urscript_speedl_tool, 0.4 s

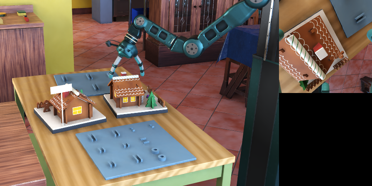R -59 605 1868, -12 94 31, 67 -15 73, 148, tips 0 -88 150, 76 44 150, -77 44 150. Base. Camera 783, 1 36 93, 100 -2 0

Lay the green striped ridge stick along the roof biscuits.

speedl(in_tool([-0.046, 0.045, -0.145, 0.00, 0.00, 0.00]), a=5)
rq_move(0)
set_thumb([0.000, 0.000, 0.000])
set_index([0.000, 0.000, 0.000])
set_middle([0.000, 0.000, 0.000])
set_base([0.000, 0.000, 0.000])
